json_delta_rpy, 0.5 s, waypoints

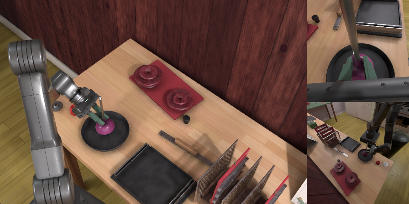R 423 99 97, 10 -76 -64, -99 -13 0, 22. Base. Camera -244 -587 1420, 51 34 -79, 56 -83 0

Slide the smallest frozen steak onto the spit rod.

{"arm": {"position": {"x": 45.3, "y": 52.3, "z": 28.6}, "rotation": {"roll": 0.0, "pitch": -0.1, "yaw": -1.1}, "grip": 0.53}}
